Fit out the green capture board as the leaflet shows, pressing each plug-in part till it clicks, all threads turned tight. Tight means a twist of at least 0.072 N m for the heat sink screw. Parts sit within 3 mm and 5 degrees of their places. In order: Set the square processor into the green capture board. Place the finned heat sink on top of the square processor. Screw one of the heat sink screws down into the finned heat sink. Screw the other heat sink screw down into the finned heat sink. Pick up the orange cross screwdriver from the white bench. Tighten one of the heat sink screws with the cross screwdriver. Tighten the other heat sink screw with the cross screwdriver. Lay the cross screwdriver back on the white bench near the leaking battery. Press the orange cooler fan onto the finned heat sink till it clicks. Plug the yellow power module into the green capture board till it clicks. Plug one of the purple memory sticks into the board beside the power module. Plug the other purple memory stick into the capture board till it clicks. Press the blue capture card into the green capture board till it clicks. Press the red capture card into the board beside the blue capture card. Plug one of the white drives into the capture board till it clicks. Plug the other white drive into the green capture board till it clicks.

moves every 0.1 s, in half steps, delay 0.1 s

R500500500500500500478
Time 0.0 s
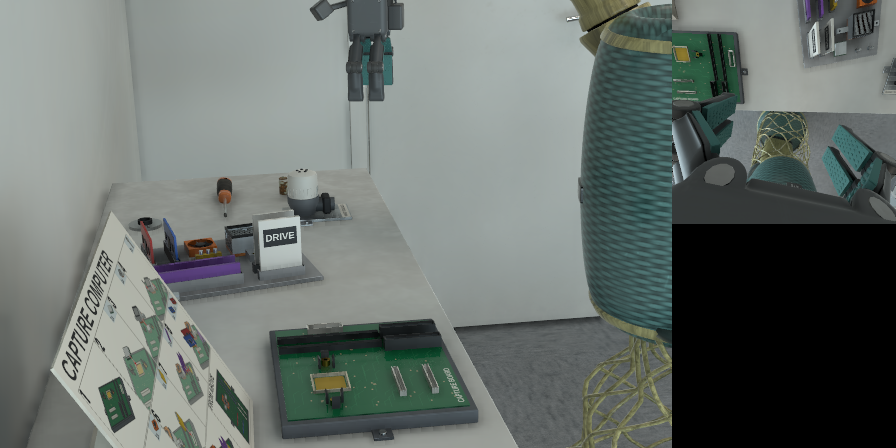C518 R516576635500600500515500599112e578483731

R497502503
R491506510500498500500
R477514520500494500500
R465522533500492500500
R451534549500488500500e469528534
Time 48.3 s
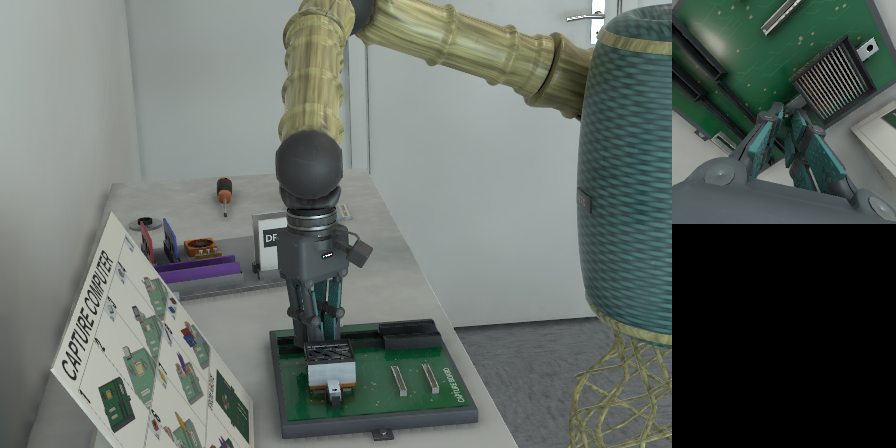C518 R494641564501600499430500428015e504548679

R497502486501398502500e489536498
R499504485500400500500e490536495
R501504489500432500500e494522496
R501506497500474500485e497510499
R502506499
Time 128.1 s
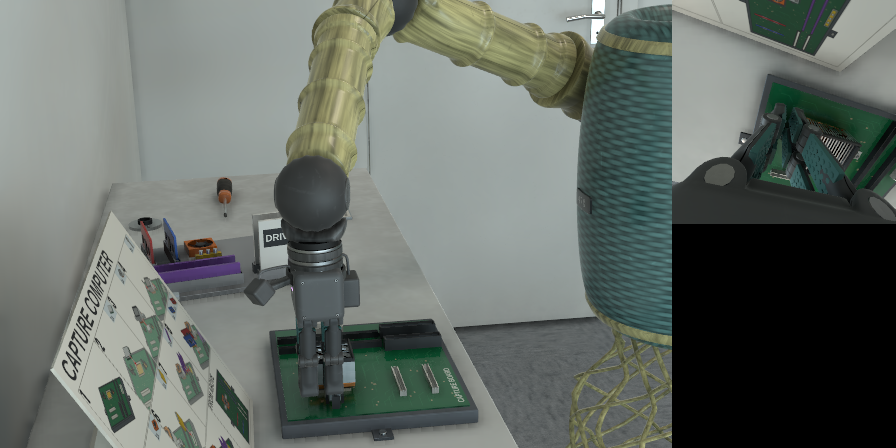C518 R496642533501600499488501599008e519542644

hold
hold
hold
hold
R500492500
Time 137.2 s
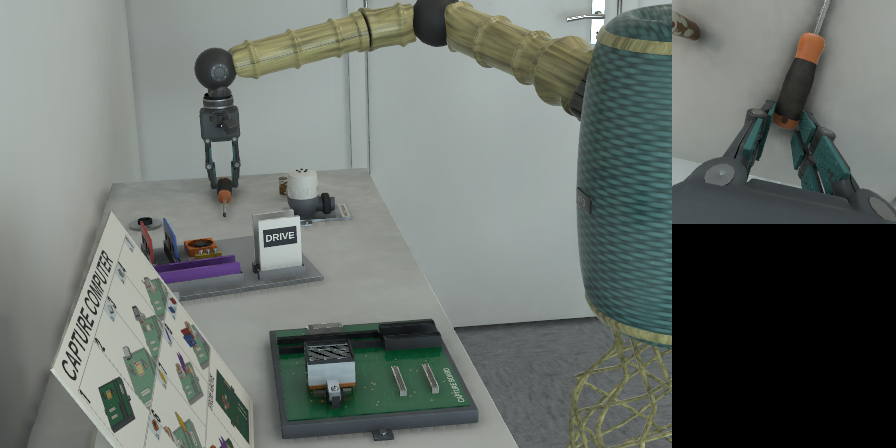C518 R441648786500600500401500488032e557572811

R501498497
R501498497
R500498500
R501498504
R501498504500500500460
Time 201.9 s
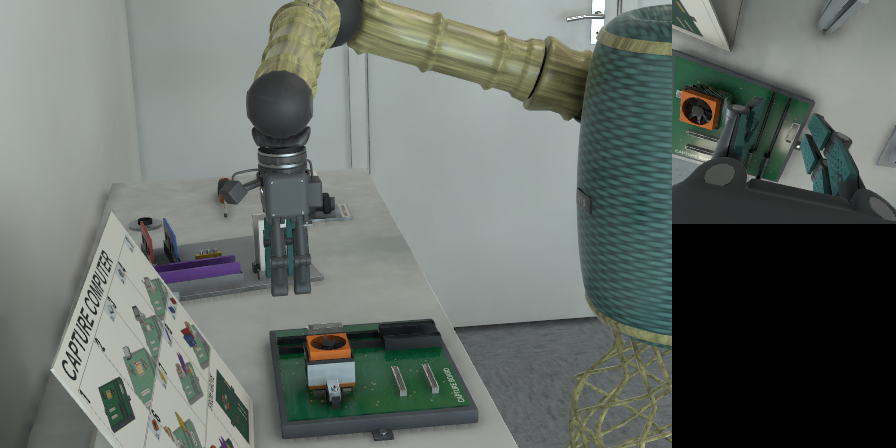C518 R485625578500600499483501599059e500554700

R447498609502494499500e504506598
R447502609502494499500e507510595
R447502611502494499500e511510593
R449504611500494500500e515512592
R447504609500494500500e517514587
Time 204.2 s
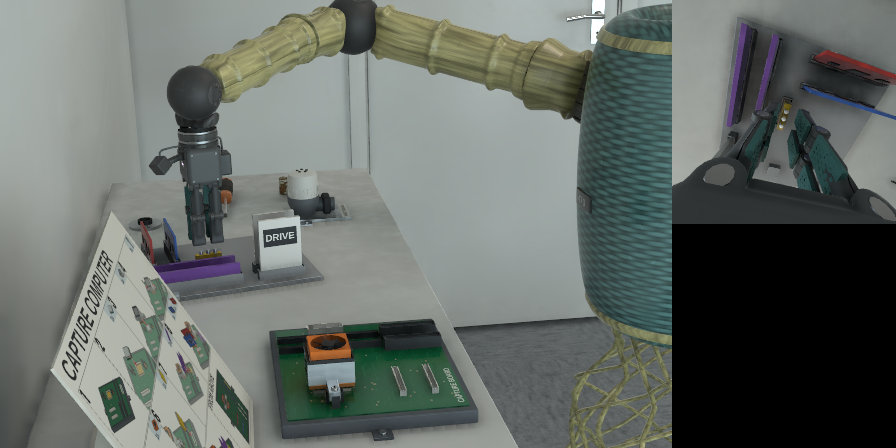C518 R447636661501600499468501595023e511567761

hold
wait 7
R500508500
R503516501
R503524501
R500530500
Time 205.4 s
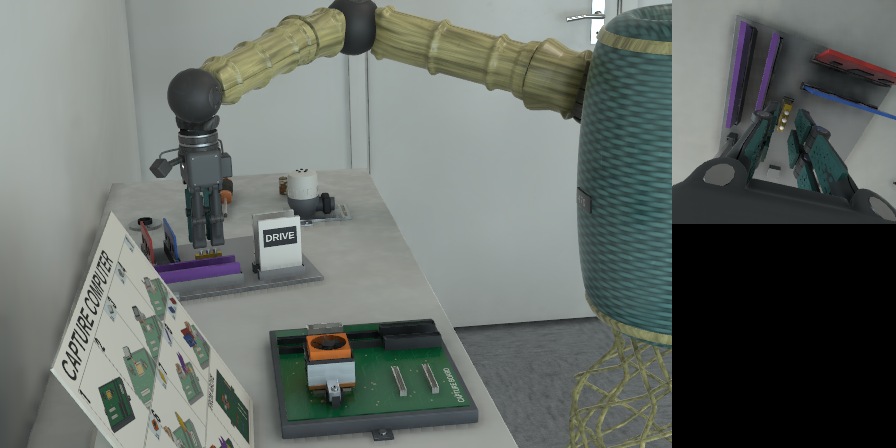C518 R447638661501600499468501595023e511567761

R500530500
R500526500e499514503
R502520499e499514503
R502514499e499512503
Re501502502
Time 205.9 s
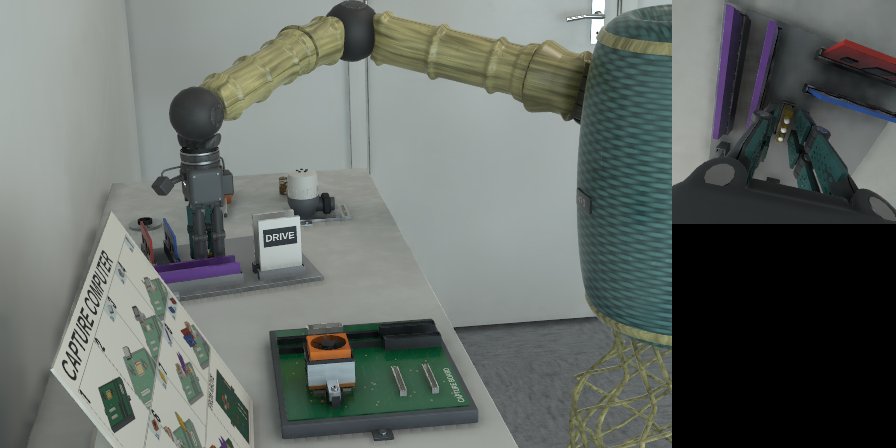C518 R447645661501600499468501595023e510571761

hold
hold
R499498498500500500477
hold
R502500499
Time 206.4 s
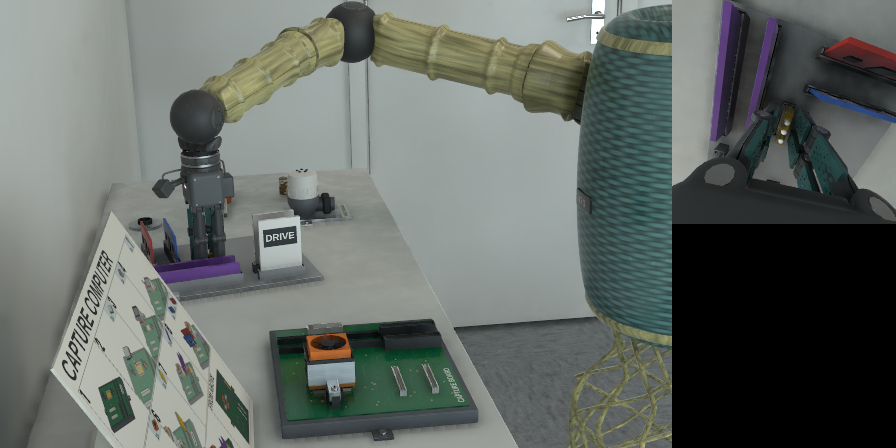C518 R447646661501600499468501595022e510571761

R502500499
hold
hold
R500486500
R501468497
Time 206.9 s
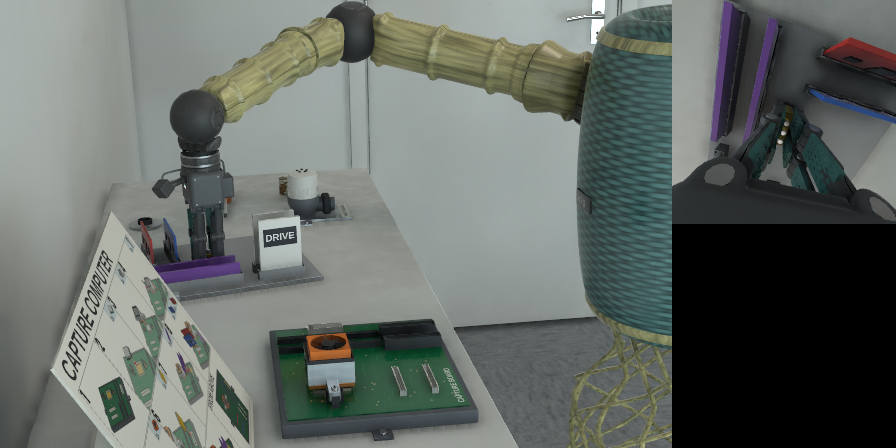C518 R447646661501600499468501595009e510571761

R509446489e503478497
R520436472500502500500e501474491
R539440442500504500500e495466472
R559452414500506500500e486468454
R570468397502508499500e482472443
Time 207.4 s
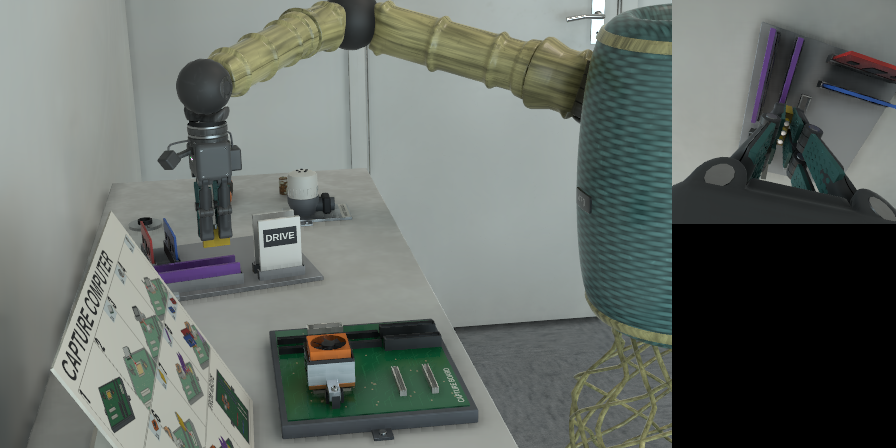C518 R453631652500600499470501595009e510564759

R575478394500510500500e479476433
R575488392500510500500e480478429
R575494392500508500500e480480422
R577500391499508498500e480484418
R577504391497510499500e483484415
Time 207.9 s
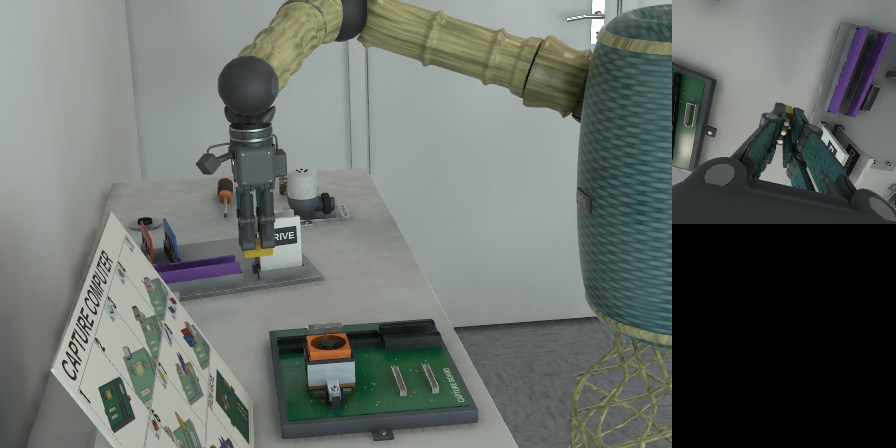C518 R473627623500600500478500598009e505557740

R573510394498510501500e485490412
R571516399498508501500e486496412
R562522411499506498500e489500419
R551526427499506498500e491506431
R537532447e492512448
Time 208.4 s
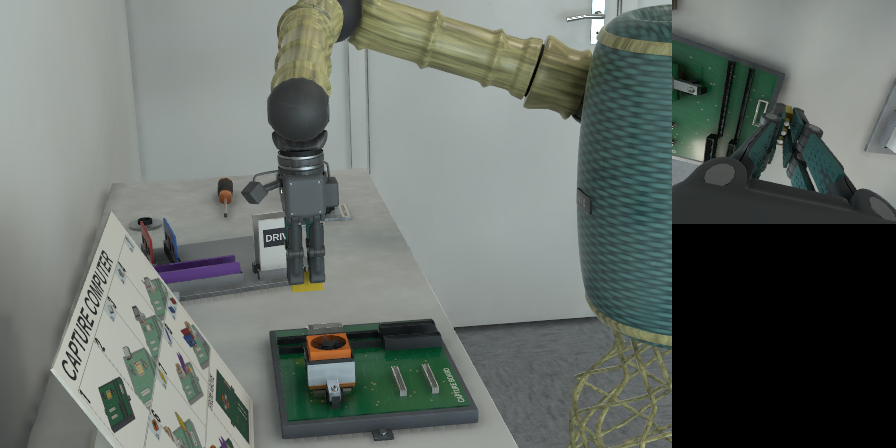C518 R490631598500600500485500599009e500555715

R526536464498502501500e494514464
R515530482e495514480
R504522494e496512495
R500510500
hold
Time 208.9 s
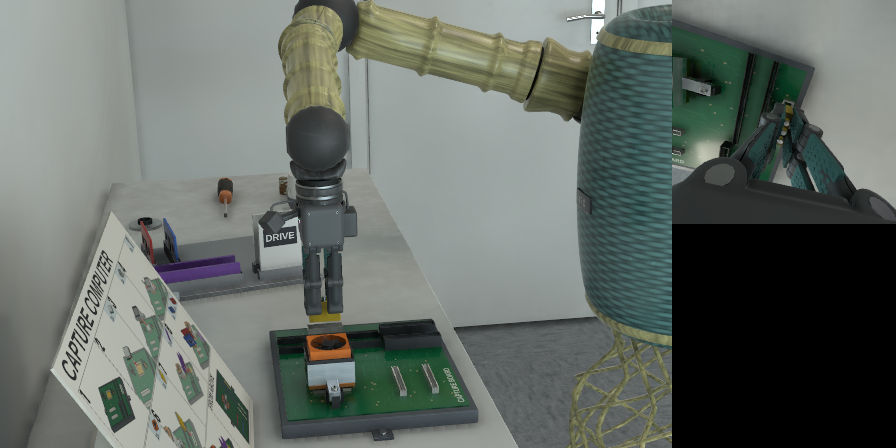C518 R496639589500600500488501599009e499558706

hold
hold
R500500500
hold
R500500500
hold
hold
R500500500
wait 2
R501500502500502500500
R503502501
R502506499
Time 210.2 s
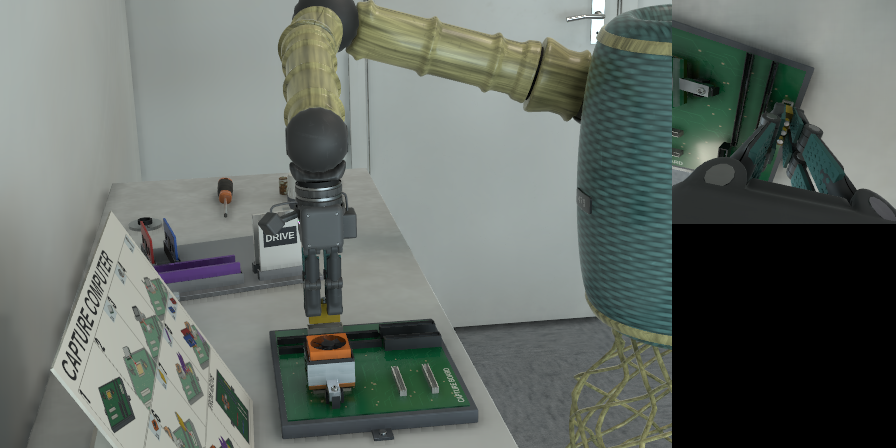C518 R496639589500600499489501599009e499558707

R502508499
R500508500
R500508500
R503510501
R503512501
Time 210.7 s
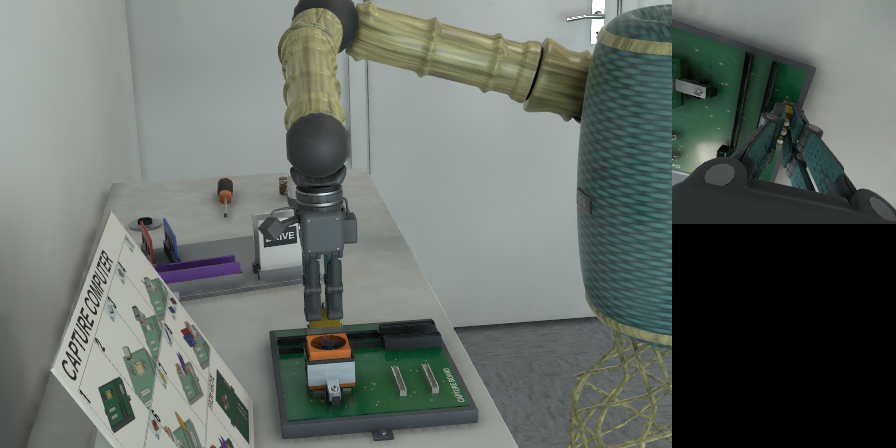C518 R496641589500600499489501599009e499559707

R503518501
R503524501e495518498
R501526502
R501528502
R503530501
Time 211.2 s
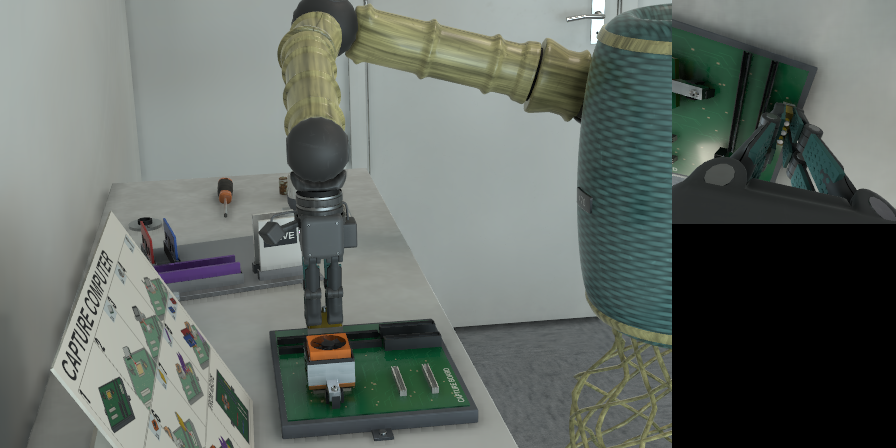C518 R496643589501600499489501599009e498560706

R503532501
R503534501
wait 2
R503522501
R503510501
R503504501
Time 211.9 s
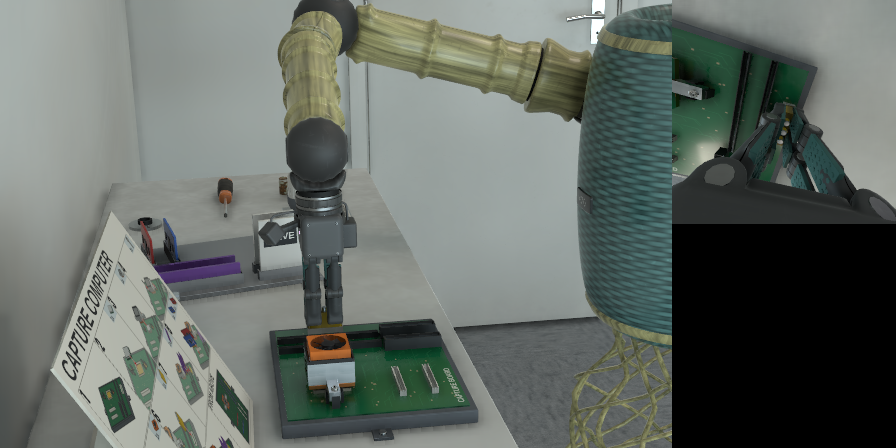C518 R496643589501600499489501599009e498560706

R503498501e499502503
hold
R503496501
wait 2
R503498501
R503500501500500500510
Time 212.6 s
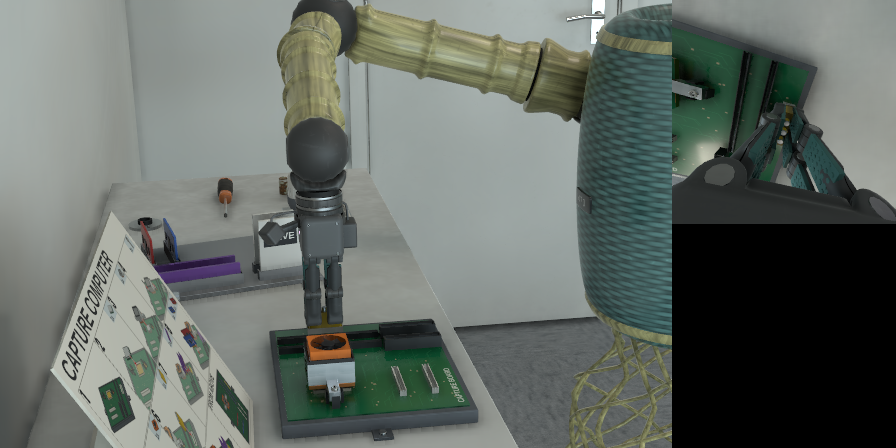C518 R496643589500600499489501599009e498560707

R503500501500500500509
hold
hold
hold
hold
R500486500
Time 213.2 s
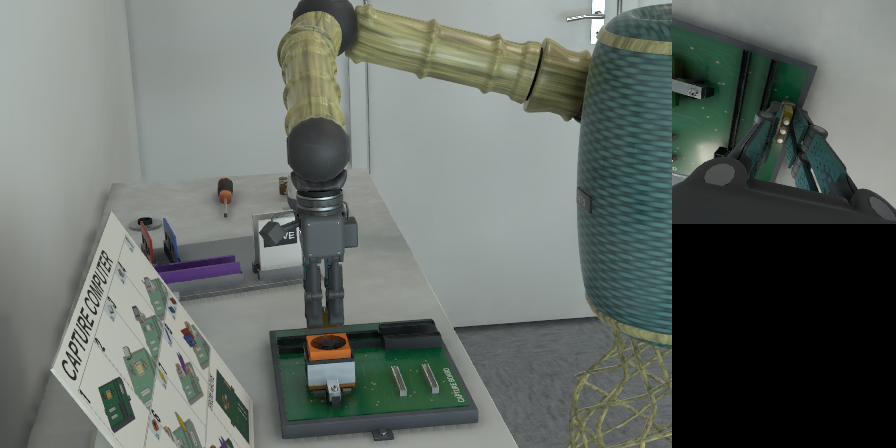C518 R497643589500600499489501599018e498560707

R499472503
R489456512500498500500e506482517
R476448527e507482533
R451454553500496500500e508488554
R431468577502492499503e508498573
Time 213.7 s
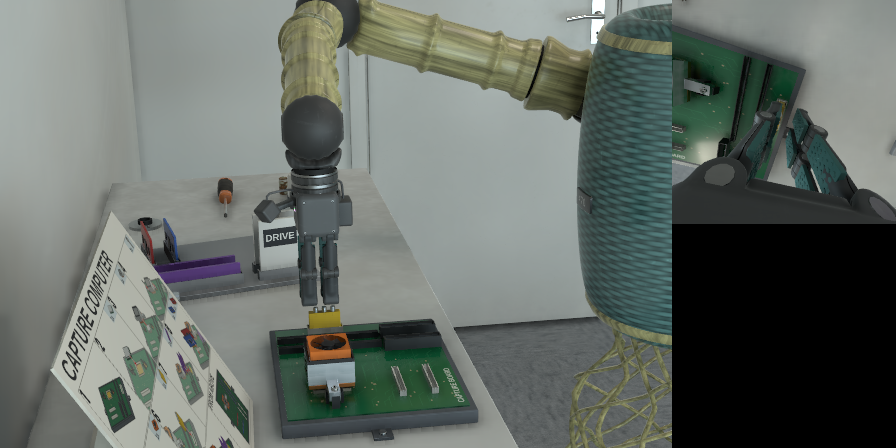C518 R494634592500600499488501599018e500556711

R419480589502492499503e507508582
R414488593500490500500e509512581
R414494595500490500500e512514576
R414498595500490500500e512516572
R414502595501490502500e512516566
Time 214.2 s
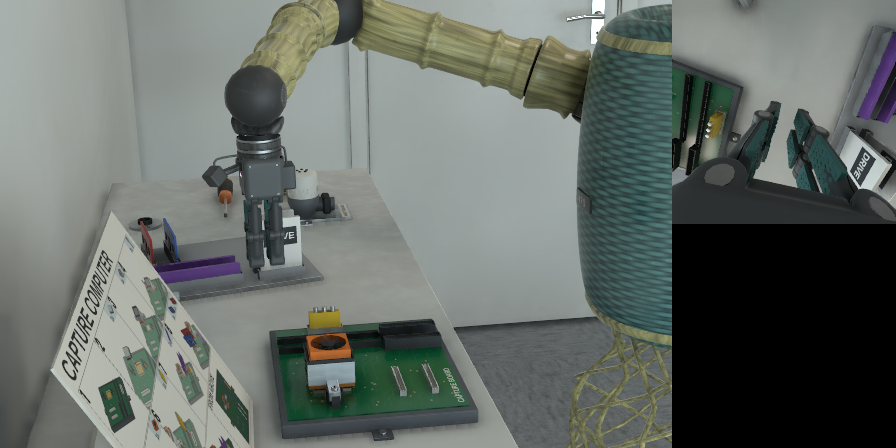C518 R475629613501600499480501598021e502558732

R416508593503490501500e511520557
R419512589503490501500e511520551
R421514584501492502500e511518545
R436520571501494502500e508520535
R453526554500496500500e504520524
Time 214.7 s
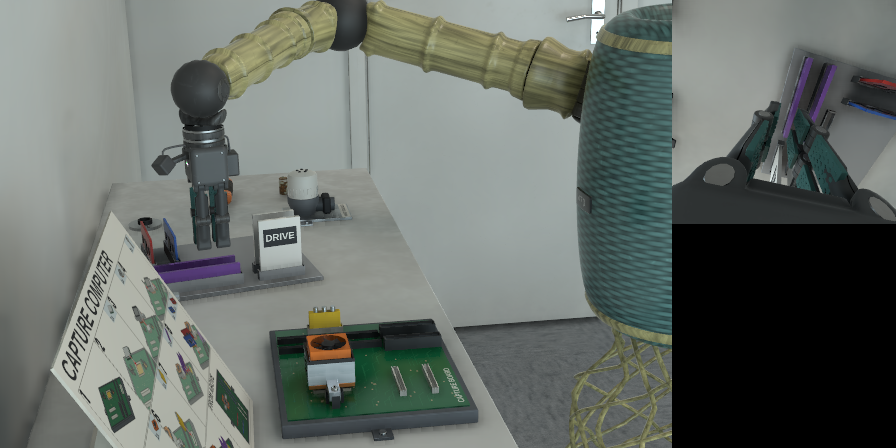C518 R452630639501600499471501596021e506563748

R473528531e500518513
R489522510503498501500
R498512501
hold
R502500499
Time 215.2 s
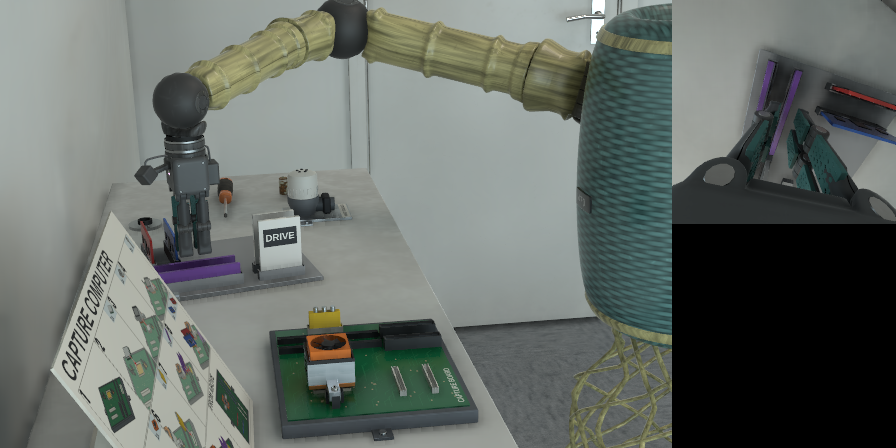C518 R443637650501600500468501595021e506567751

hold
hold
hold
R501498497
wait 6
R499508498
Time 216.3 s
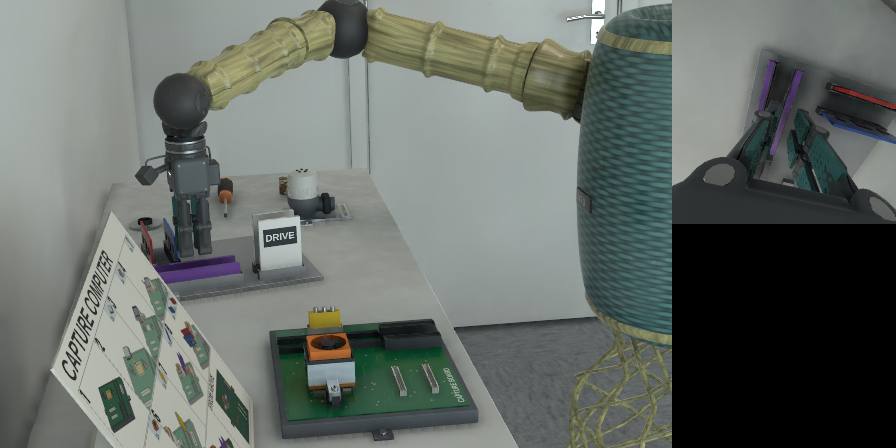C518 R443637649500600500468500595021e506567751

R499516498498500501500
R500524500
R500528500
R502526499
R502518499e498512501
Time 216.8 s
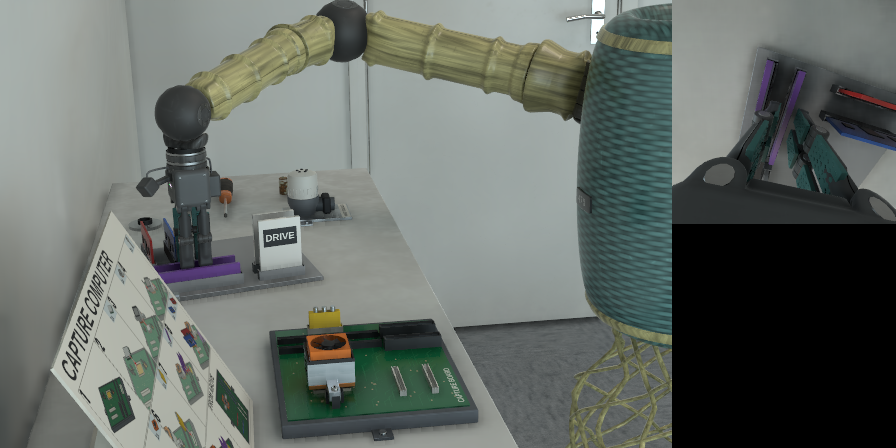C518 R443642649500600499468501595021e506569751

R500508500e498510501
hold
hold
R502498499500500500479
hold
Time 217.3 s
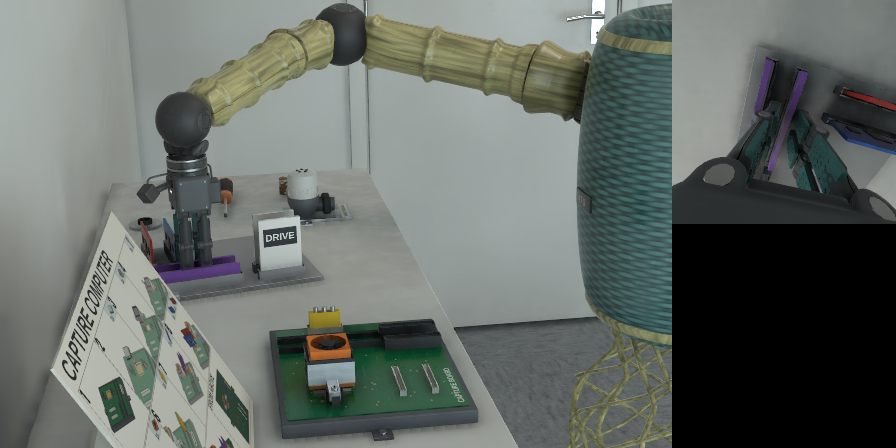C518 R443644649500600499468501595021e505570751

hold
hold
R499500498
hold
R499500498500500500500
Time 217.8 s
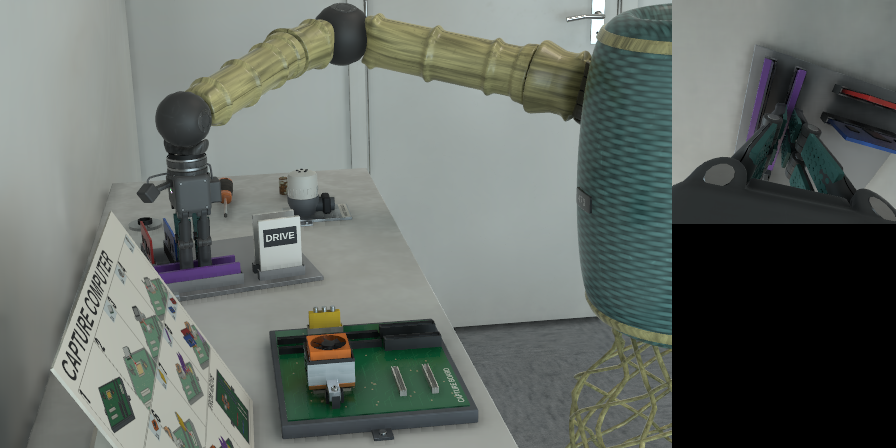C518 R443644649500600499468501595006e505570751

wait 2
R502486499
R502470499
R503446497e504480499
R507432489500502500500e505474496
R526428466500504500500e502464482
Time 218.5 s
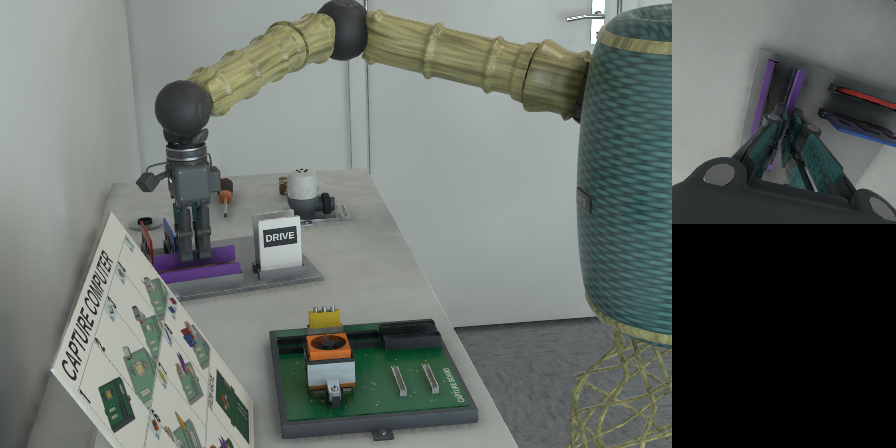C518 R443638649500600499468501595006e506567751

R551432438502504499500e497462467
R569448417502506499500e493464456
R576464406500508500500e491470448
R577480406500508500500e491472442
R577488406499508498500e489478438
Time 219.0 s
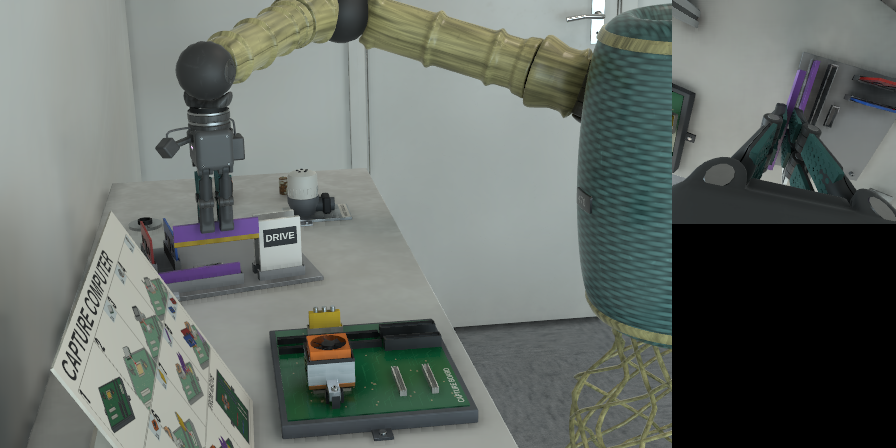C518 R457622632500600499473500596006e505558742

R579492403497508499500e490480434
R581500402498508501500e490482429
R579506405500508500500e490486423
R579512405499508498500e490494421
R574520409497508499500e492498420
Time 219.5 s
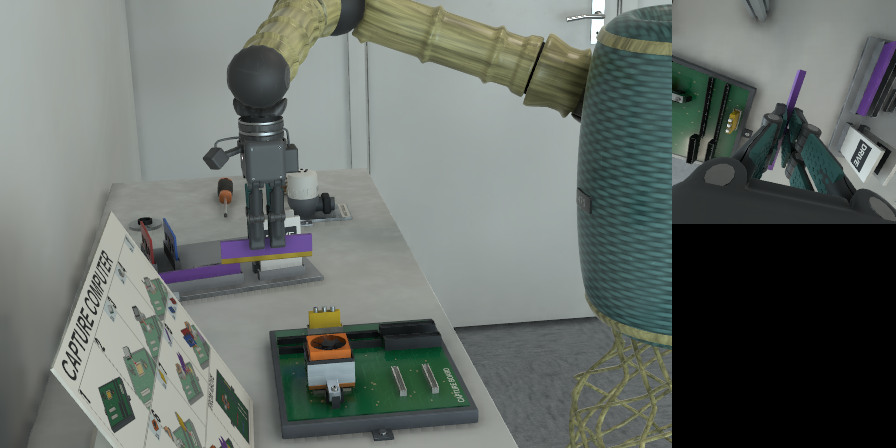C518 R478621606500600500481500598006e502552722

R569528417498508501500e495498424
R558534429500506500500e494508432
R546540444500504500500
R531544462
R520540478497502499500
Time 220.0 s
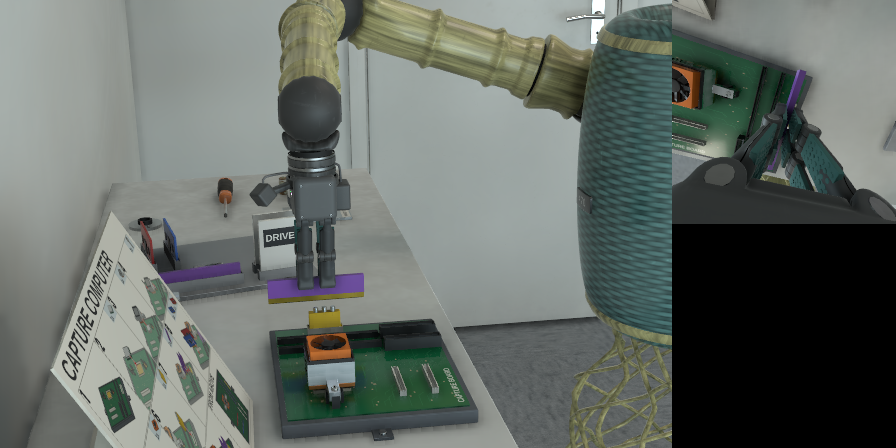C518 R494628585500600500487500599006e500553702

R509530490e495518491
R501520497e495516498
R500510500
hold
hold
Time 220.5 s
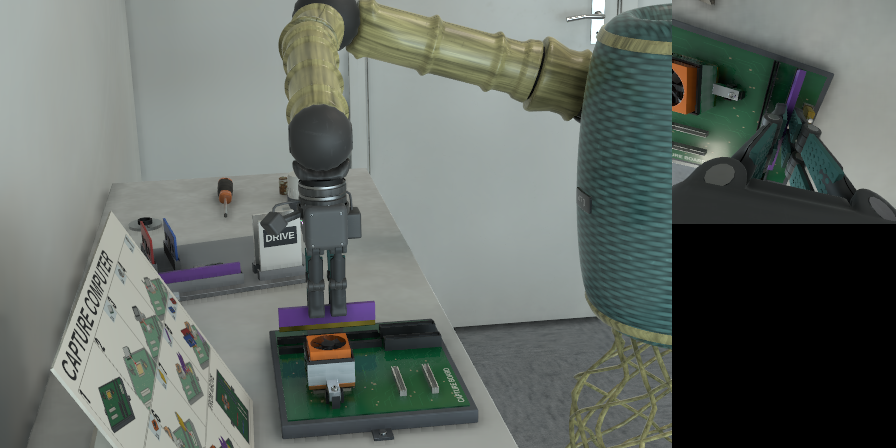C518 R498637581500600499488501599006e499556699

hold
hold
hold
R500500500
hold
R501500502
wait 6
R499502498
R499506498
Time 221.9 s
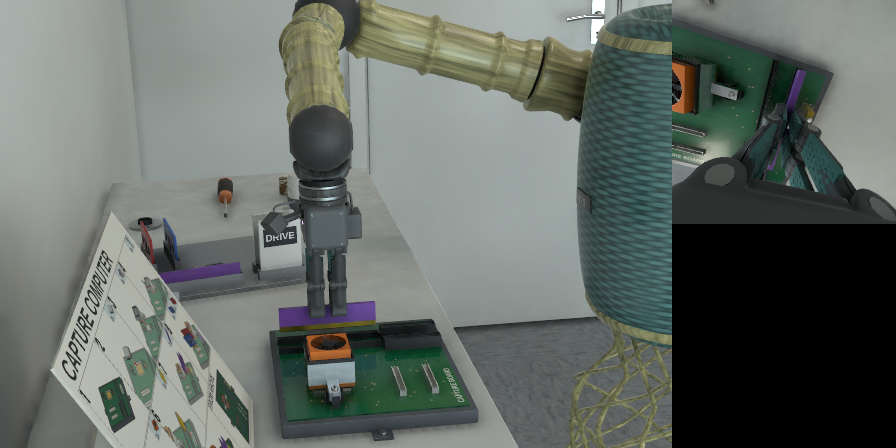C518 R498637581500600499488501599006e499556700

R500508500
R500508500
R500508500
R500508500
R500508500
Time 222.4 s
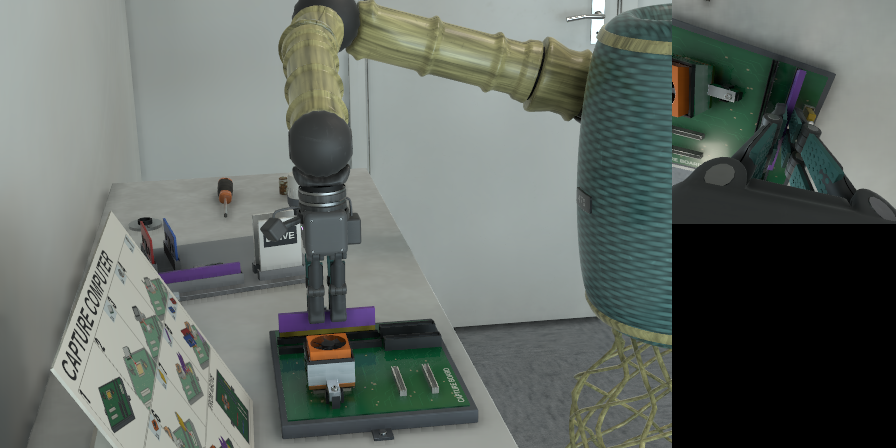C518 R498639581500600499488501599006e499557699

R500512500
R500516500e497512497
R500522500e497514497
R500528500e496516495
R500532500e496516495
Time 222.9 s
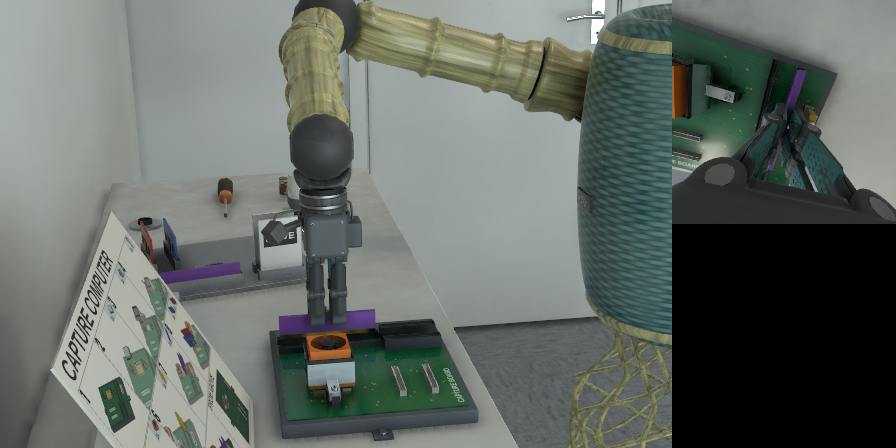C518 R498640581500600499488501599006e499558699

R500534500e496516495
R500534500502500499500e496516495
hold
hold
R500520500
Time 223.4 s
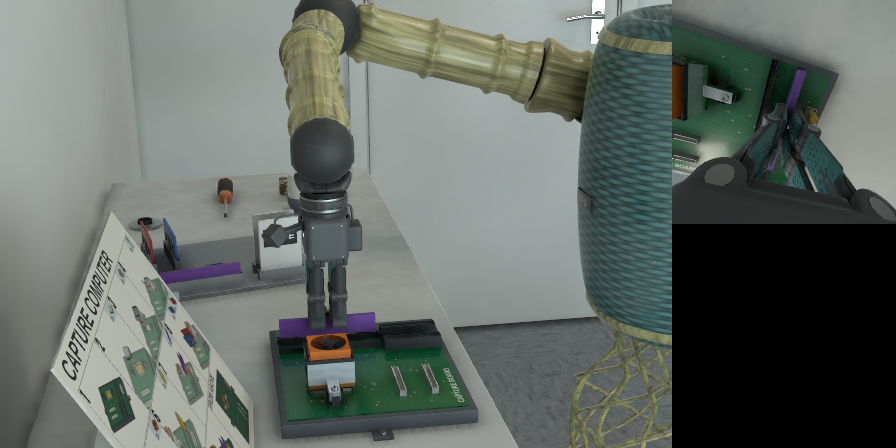C518 R498641581500600499488501599006e498558699

R500510500
R500502500
R500498500
R500496500
hold
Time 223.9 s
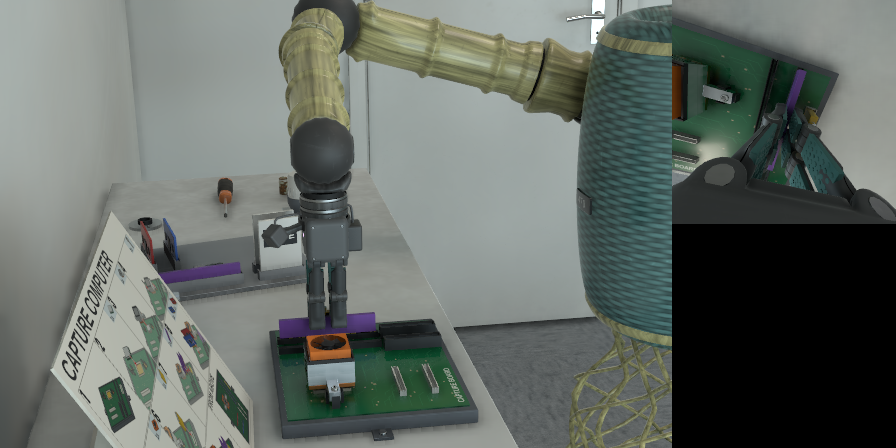C518 R498641581500600499488501599006e499557699

hold
R500498500
R500500500500500500510
R500500500500500500508
hold
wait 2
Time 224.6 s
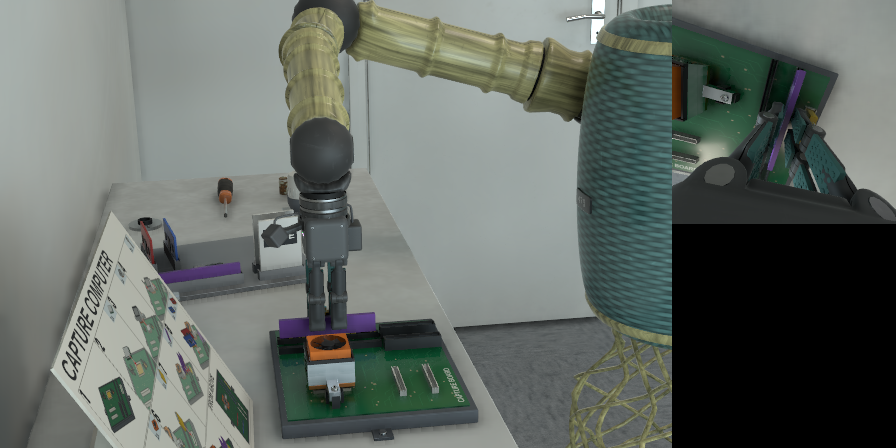C518 R498641581500600499488501599014e499557699

hold
R500488500e499502503
R499474503e502492506
R486462515e504486518
R473456531500498500500e504484537
R449462556500494500500e503490558
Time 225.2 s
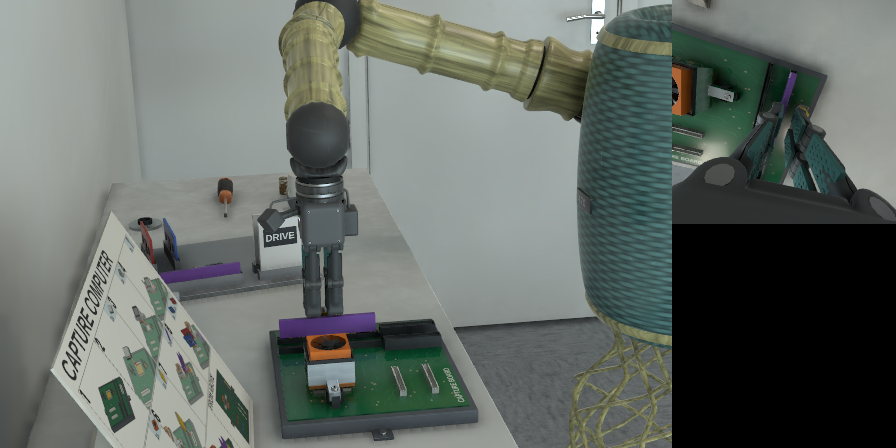C518 R496635583500600499488501599014e499556701

R433472576500492500506e503500575
R423482590500492500500e503508583
R418488594500490500500e505510583
R418494592502490499500e508512578
R418498592502490499500e508516573
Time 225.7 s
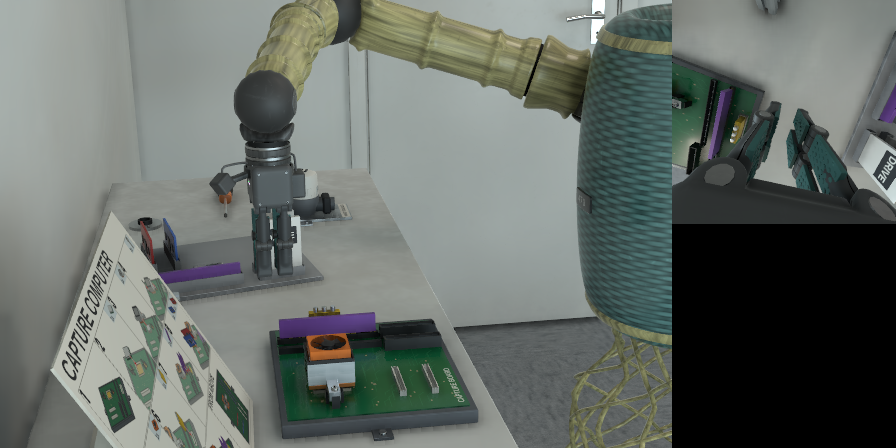C518 R476629606500600499480501598020e501556721

R418502592500490500500e510518571
R420506593500490500500e511514562
R421512591502492499500e511518556
R427514582503492501500e507522546
R439522568501494502500e504524537
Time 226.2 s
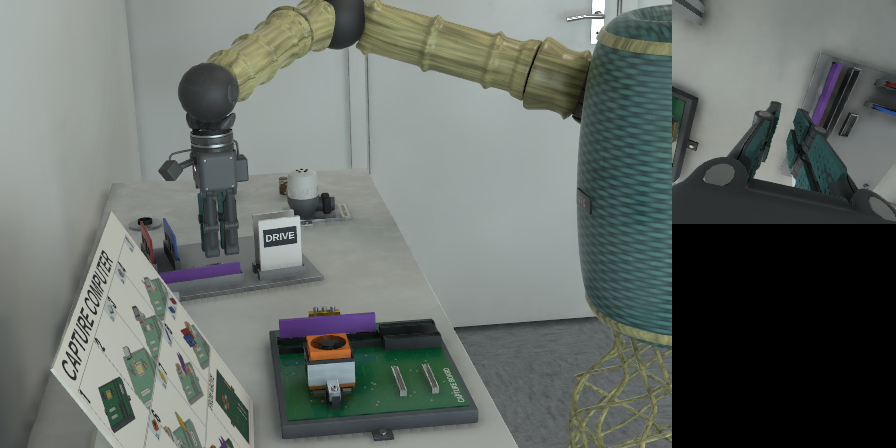C518 R455631631501600499471502596020e504561739

R454526550501496502500
R476526527
R489522510
R498512501
hold
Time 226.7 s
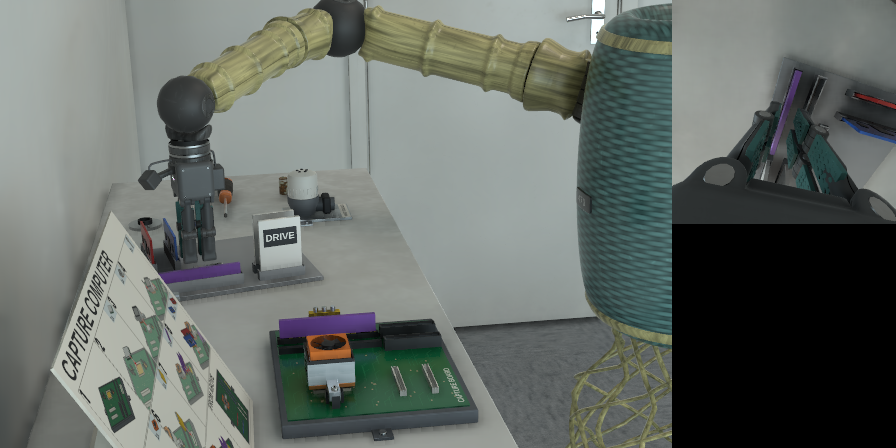C518 R446637641500600499469501595020e504565745

hold
hold
hold
R500500500
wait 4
R500506500500498500500
R500516500
R499524498e495518498
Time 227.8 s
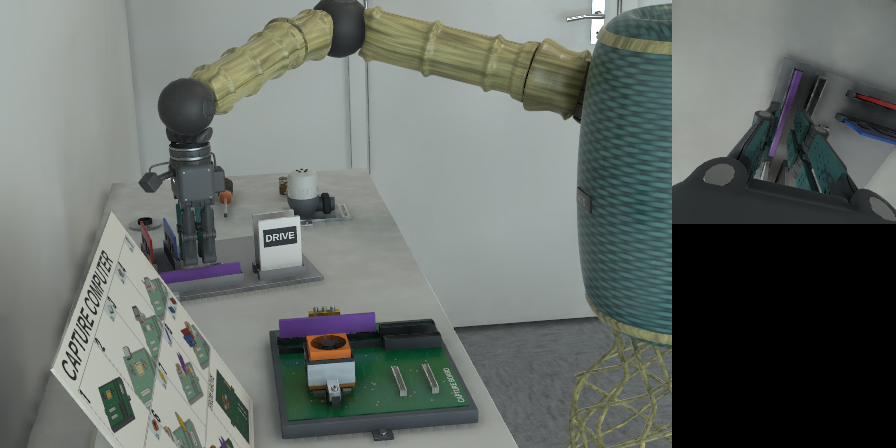C518 R446638641500600499468501595020e504566745

R501528497
R502526499
R500516500
R500506500
hold
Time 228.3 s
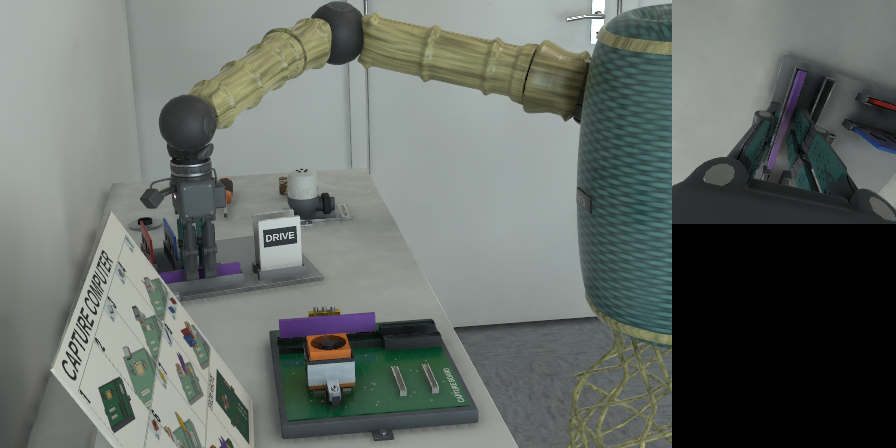C518 R446644641500600499468501595020e503569745

R500500500500500500480
hold
hold
R502500499
hold
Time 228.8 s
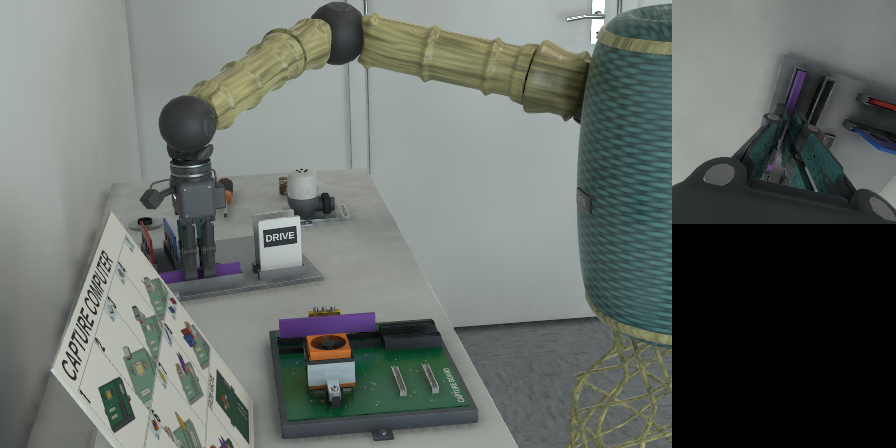C518 R446644641500600499468501595006e503569745

hold
R500484500
R501466497
R506442494e503480497
R515430482499502498500
R538436451500504500500
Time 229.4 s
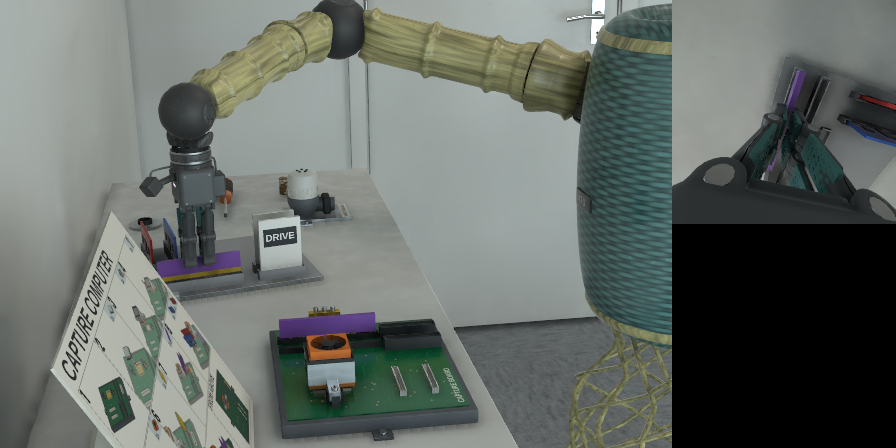C518 R446637640500600499468501595006e504566745

R563448419502506499500e494466453
R578466401502508499500e490474440
R581478398500508500500e490474434
R581488398500510500500e490478429
R583494397497510499500e491482425
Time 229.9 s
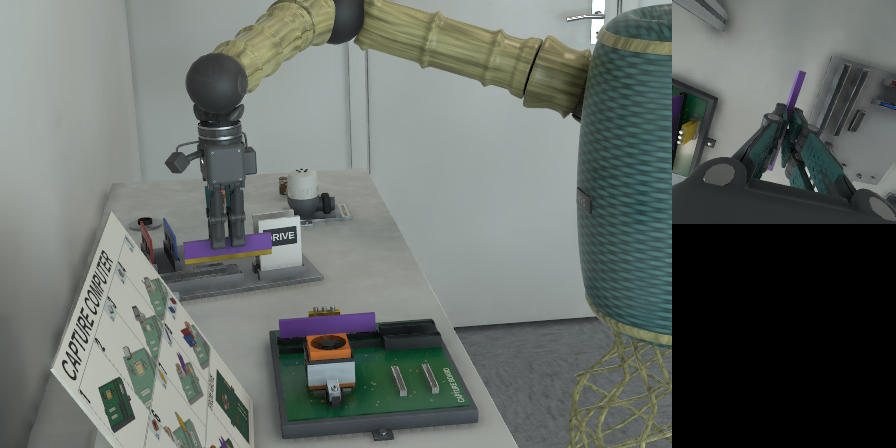C518 R460625622500600500473500596006e503557732

R582500395497510499500e493484420
R583506397500510500500e494486415
R582512400500508500500e495492413
R577518404498508501500e498496414
R567524418498506501500e499502424
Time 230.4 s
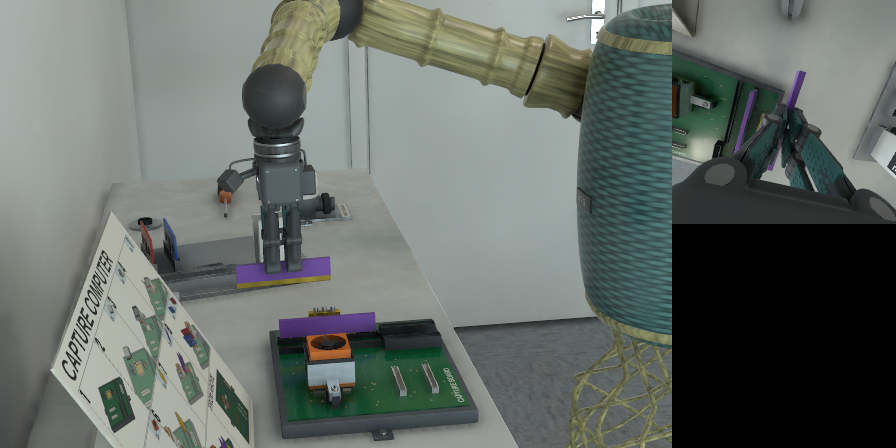C518 R483625594500600500482500598006e500552709

R555528432497504499500e499508435
R540534450499504498500e498514450
R528536465e498516463
R515530482498502501500e498512482
R504520494e498508494
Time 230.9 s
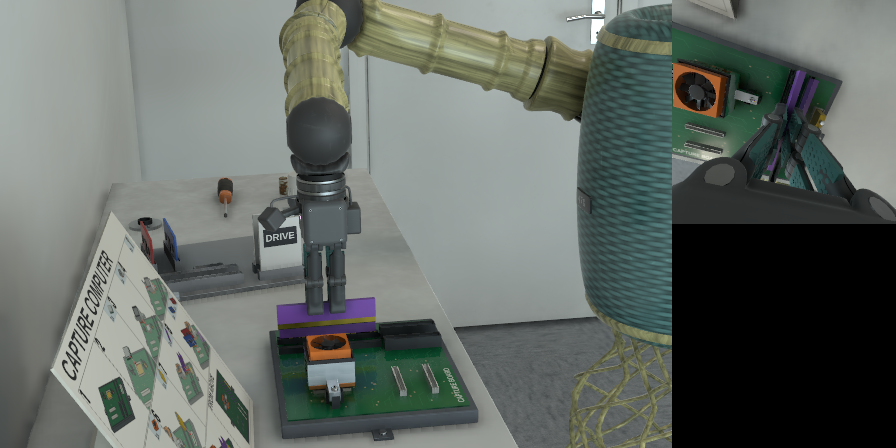C518 R498634574500600500487500599006e500555692

R500510500e497508499
hold
hold
hold
hold
